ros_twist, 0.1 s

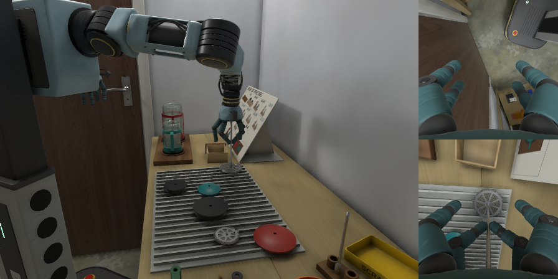R 415 -429 887, 6 5 -100, 62 -78 0, 78, tips 19 -47 131, 19 47 131, -19 8 128, -19 -8 128. L 383 203 999, 0 0 -100, -97 -26 0, 80, tips 19 48 131, 19 -48 131, -19 -48 131, -19 48 131. Base. Camera -470 -758 1201, 86 40 -32, 42 -91 -1

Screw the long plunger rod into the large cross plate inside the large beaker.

right_twist: {linear: {x: 0.005, y: -0.026, z: 0.000}, angular: {x: -0.01, y: -0.03, z: -1.66}}
right_gripper: {position: 0.078}
right_thumb: {thumb_x: 0.000, thumb_y: 0.000, thumb_z: 0.000}
right_index: {index_x: 0.000, index_y: 0.000, index_z: 0.000}
right_middle: {middle_x: 0.000, middle_y: 0.000, middle_z: 0.000}
right_ring: {ring_x: 0.000, ring_y: 0.000, ring_z: 0.000}
left_twist: {linear: {x: 0.000, y: 0.000, z: 0.000}, angular: {x: 0.00, y: 0.00, z: 0.00}}
left_gripper: {position: 0.080}
left_thumb: {thumb_x: 0.000, thumb_y: 0.000, thumb_z: 0.000}
left_index: {index_x: 0.000, index_y: 0.000, index_z: 0.000}
left_middle: {middle_x: 0.000, middle_y: 0.000, middle_z: 0.000}
left_ring: {ring_x: 0.000, ring_y: 0.000, ring_z: 0.000}
cmd_vel: {linear: {x: 0.000, y: 0.000}, angular: {z: 0.00}}
